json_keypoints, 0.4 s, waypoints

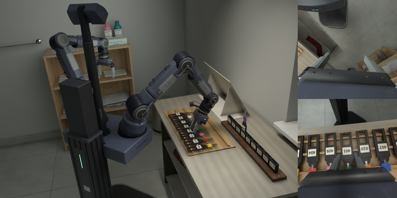R 311 -402 27, -35 36 -87, 72 70 0, 40. L 357 266 272, 0 0 -100, 0 100 0, 110. Base. Camera -1050 -1055 955, 74 52 -43, 54 -84 -8
{"right": {"points": [353.9, -444.5, 131.0, 290.2, -422.6, 27.4, 332.8, -381.0, 27.1]}, "left": {"points": [357.3, 265.9, 391.7, 357.1, 330.9, 271.7, 357.1, 200.9, 271.7]}, "base": [0.0, 0.0, 0.000]}

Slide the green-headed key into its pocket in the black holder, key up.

{"right": {"points": [353.1, -444.2, 139.5, 304.4, -408.8, 35.2, 318.6, -394.7, 35.3]}, "left": {"points": [357.7, 266.5, 391.6, 357.5, 331.4, 271.6, 357.6, 201.4, 271.7]}, "base": [-0.1, -0.1, 0.000]}
